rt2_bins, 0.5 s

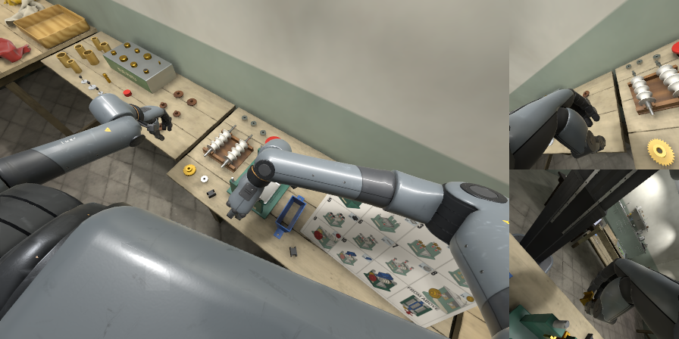R 298 146 936, 6 30 -95, -98 20 0, 11, tips 17 32 123, 25 61 125, 6 59 124, -14 43 57. L 442 500 969, 0 1 -100, -99 -17 0, 27, tips 17 -25 124, 26 -69 125, 6 -68 124, -13 -41 66. Base. Head 22 60. Camera 112 25 1547, 46 18 -87, 37 -93 0

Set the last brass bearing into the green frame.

0 176 149 144 127 129 114 255 128 128 128 128 128 128 128 128 128 128 128 128 128 128 128 128 128 128 182 128 128 128 128 128 128 128 128 128 128 128 128 128 128 128 128 128
